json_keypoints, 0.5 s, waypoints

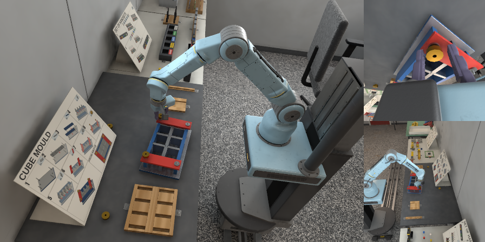R 612 29 94, 0 0 -100, -77 -63 0, 38. Base. Camera 511 857 928, -1 -70 -71, -99 -8 10
{"arm": {"points": [612.6, 28.8, 214.1, 634.5, 47.4, 94.0, 589.8, 10.7, 94.1]}, "base": [0.0, 0.0, 0.000]}

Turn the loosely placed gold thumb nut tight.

{"arm": {"points": [594.5, 35.9, 213.9, 586.7, 63.8, 93.9, 601.0, 7.7, 94.0]}}
